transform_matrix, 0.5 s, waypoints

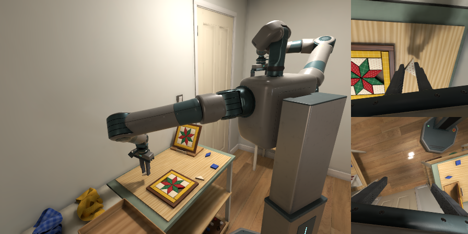R 489 -409 532, 0 0 -100, 0 100 0, 128. L 474 536 85, 12 -3 -99, 81 58 8, 29. Base. Camera -470 687 763, 88 -36 -32, -39 -92 -6
right matrix: -1.000 0.001 -0.002 0.489 0.001 1.000 -0.001 -0.409 0.002 -0.001 -1.000 0.532; gripper: 0.128
left matrix: -0.576 0.808 0.125 0.474 0.811 0.584 -0.030 0.536 -0.097 0.084 -0.992 0.085; gripper: 0.029
base: 0.000 0.000 0.000

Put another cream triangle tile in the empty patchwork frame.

right matrix: -1.000 0.001 -0.001 0.489 0.001 1.000 0.000 -0.409 0.001 0.000 -1.000 0.532
left matrix: -0.420 0.900 0.113 0.406 0.901 0.429 -0.061 0.440 -0.104 0.076 -0.992 0.062; gripper: 0.000
